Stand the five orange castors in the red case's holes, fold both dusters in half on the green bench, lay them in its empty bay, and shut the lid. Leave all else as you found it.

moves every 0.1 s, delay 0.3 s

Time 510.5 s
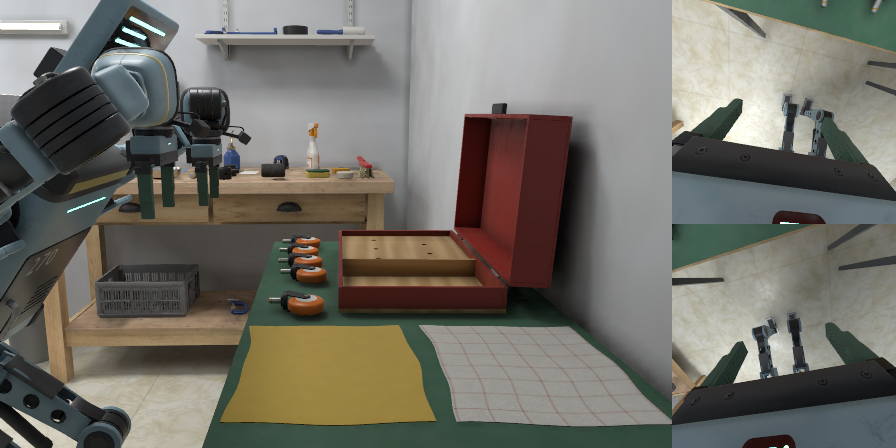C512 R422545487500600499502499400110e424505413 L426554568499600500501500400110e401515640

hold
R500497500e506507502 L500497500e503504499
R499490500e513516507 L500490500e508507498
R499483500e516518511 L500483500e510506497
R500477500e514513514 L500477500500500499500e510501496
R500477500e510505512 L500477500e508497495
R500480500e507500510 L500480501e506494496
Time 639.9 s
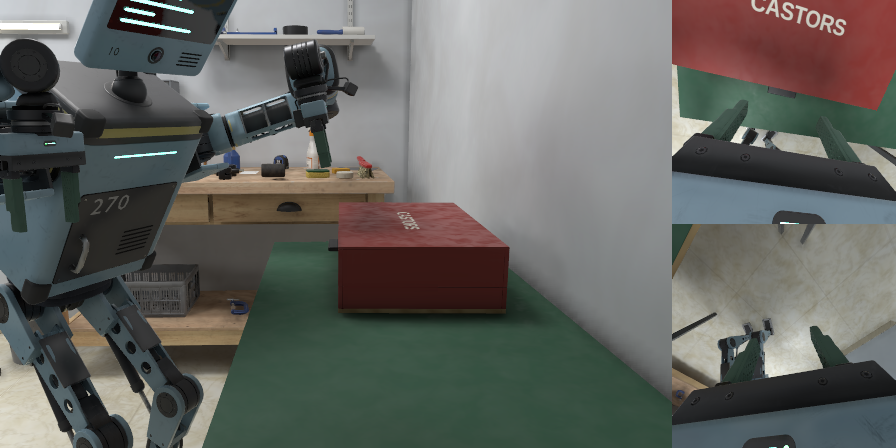C512 R395543445499600500452499412070e328515422 L494531546521598500499500400096e486496622

hold
hold
hold
hold
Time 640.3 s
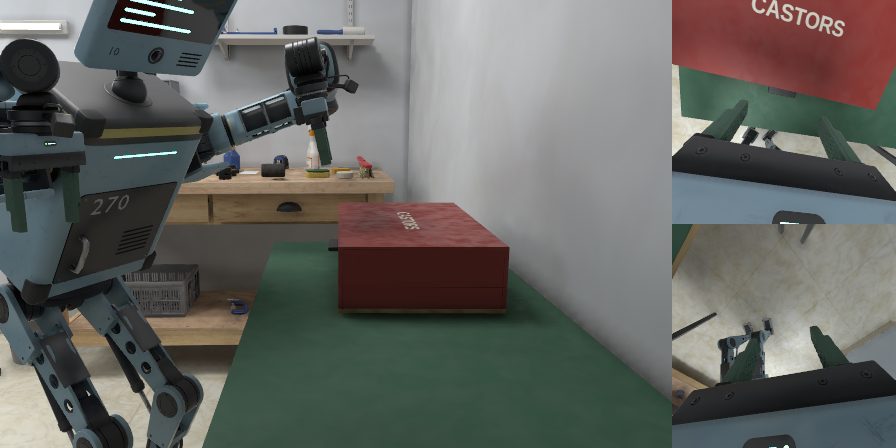C512 R395543445499600500452499412070e328515422 L494530546521598500499500400096e485494622

L500500500
hold
hold
hold
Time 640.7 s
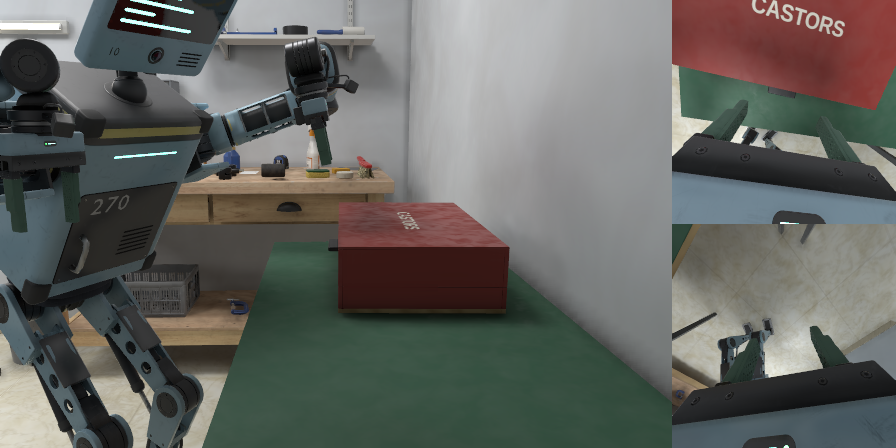C512 R395543445499600500452499412070e328515422 L494530546521598500499500400096e485494622

hold
hold
hold
hold
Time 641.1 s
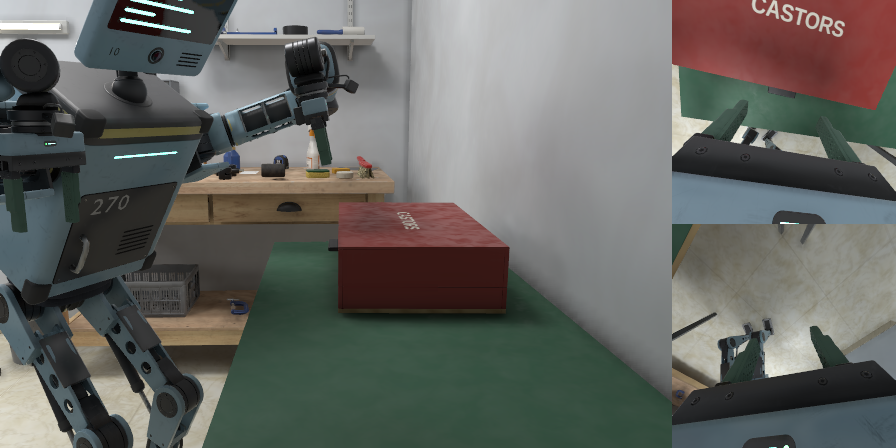C512 R395543445499600500452499412070e328515422 L494530546521598500499500400096e485494622

done
